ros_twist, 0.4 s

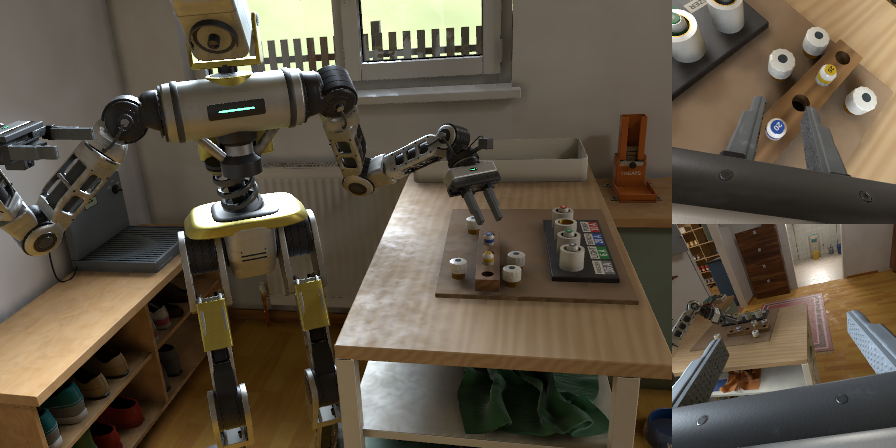R 314 -298 388, 37 93 -7, 93 -37 -1, 110. L 265 487 99, 73 5 -68, 6 -100 0, 34. Base. Camera 1417 -118 599, -91 21 -36, 26 96 -9

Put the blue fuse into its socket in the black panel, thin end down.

right_twist: {linear: {x: 0.000, y: 0.000, z: 0.000}, angular: {x: 0.00, y: 0.00, z: 0.00}}
right_gripper: {position: 0.110}
left_twist: {linear: {x: 0.000, y: -0.003, z: -0.078}, angular: {x: 0.00, y: 0.00, z: 0.00}}
left_gripper: {position: 0.034}
cmd_vel: {linear: {x: 0.000, y: 0.000}, angular: {z: 0.000}}
